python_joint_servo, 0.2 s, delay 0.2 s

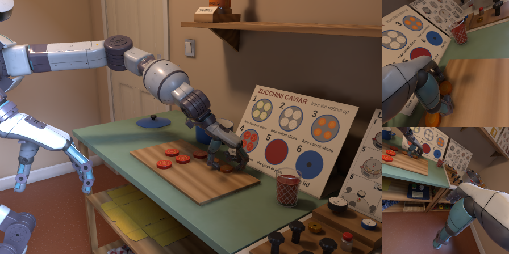R joints 51 135 -39 135 85 -17 40, 490 -490 186, 0 0 -100, 100 0 0, 119, tips 21 -14 152, 30 130 154, 6 130 155. L joints 129 11 -115 68 71 -43 56, 952 -100 18, 2 -1 -100, -96 28 -2, 33, tips 23 -21 138, 23 -95 140, 9 -54 93. Torso joints 331. Base. Camera 731 -1199 543, 8 95 -32, 100 -9 0
right.servo_j([0.884, 2.357, -0.686, 2.364, 1.491, -0.301, 0.694])
right.gripper.move(0.119)
right.move_thumb(0.021, -0.014, 0.152)
right.move_index(0.030, 0.130, 0.154)
right.move_middle(0.006, 0.130, 0.155)
left.servo_j([2.246, 0.188, -2.007, 1.182, 1.246, -0.745, 0.980])
left.gripper.move(0.033)
left.move_thumb(0.023, -0.021, 0.138)
left.move_index(0.023, -0.095, 0.140)
left.move_middle(0.009, -0.054, 0.093)
torso.move(0.331)
base.move(0.000, 0.000, 0.000)

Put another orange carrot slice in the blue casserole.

right.servo_j([0.882, 2.355, -0.685, 2.363, 1.491, -0.301, 0.694])
left.servo_j([2.237, 0.187, -2.008, 1.180, 1.236, -0.741, 0.986])
left.gripper.move(0.031)
left.move_thumb(0.024, -0.023, 0.135)
left.move_index(0.024, -0.094, 0.139)
left.move_middle(0.009, -0.054, 0.092)
